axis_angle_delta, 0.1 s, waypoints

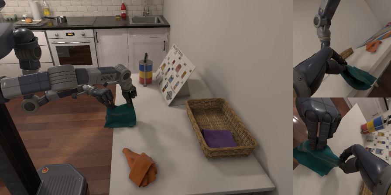R 613 54 940, 21 -27 -94, 0 96 -27, 0, tips 17 42 122, 23 57 125, 6 56 124, -10 43 56, -22 42 51. L 507 50 937, 58 -45 -68, -57 36 -74, 0, tips 15 -39 125, 25 -47 125, 8 -49 127, -10 -43 56, -22 -42 51. Base. Camera 630 -875 1604, 7 83 -55, 100 -8 0

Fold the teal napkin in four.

right position: 0.0 0.5 -0.6; rotation: 0.98 0.14 0.16 0.3; thumb: 0.1 1.3 -0.5; index: -0.1 -0.7 -0.2; middle: -0.1 -0.7 -0.3; ring: -0.1 0.0 0.0; little: 0.1 -0.1 0.2
left position: 0.0 0.5 -0.7; rotation: -1.00 -0.03 0.00 2.4; thumb: 0.2 -2.4 -1.0; index: -0.4 1.0 -0.4; middle: -0.3 1.3 -0.7; ring: 0.0 0.0 0.0; little: 0.1 0.1 0.2
base: 0.0 0.0 0.0
